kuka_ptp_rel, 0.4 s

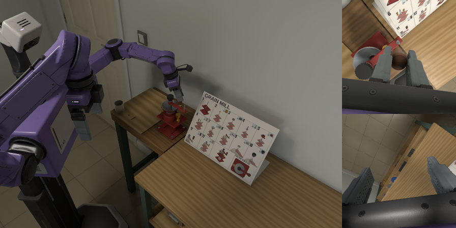R joints 169 39 56 85 39 -164 116, 354 -233 601, 0 0 -100, 0 100 0, 94. L joints 106 60 86 99 56 100 9, 575 296 295, 32 0 -95, 1 -100 0, 27. Torso joints 842. Base. Camera 606 -742 1085, -6 75 -66, 100 7 -1

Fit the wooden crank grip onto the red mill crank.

R: PTP_REL {A1 0.14, A2 0.07, A3 -0.06, A4 0.09, A5 0.06, A6 -0.02, A7 0.03}
L: PTP_REL {A1 -0.94, A2 -3.34, A3 -0.67, A4 -5.48, A5 0.41, A6 -1.18, A7 -1.70}
L: GRIP(17.4)
